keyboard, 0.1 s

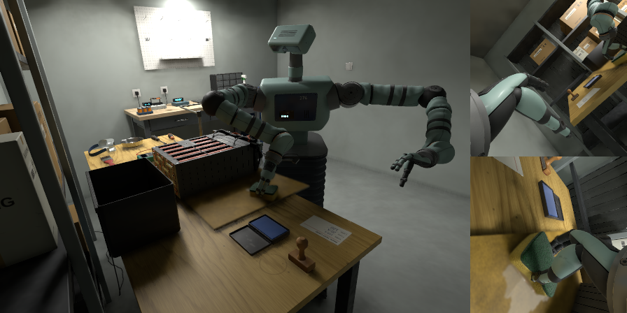R 75 438 811, -28 95 14, -43 1 -90, 41, tips 13 7 105, 17 61 105, 3 60 105. L 500 358 714, -67 64 -38, 55 77 32, 81, tips 13 10 103, 18 -89 104, 3 -90 105. Camera 1269, -2 34 94, 100 6 0

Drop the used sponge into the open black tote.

R> a10 r1 w3 x15
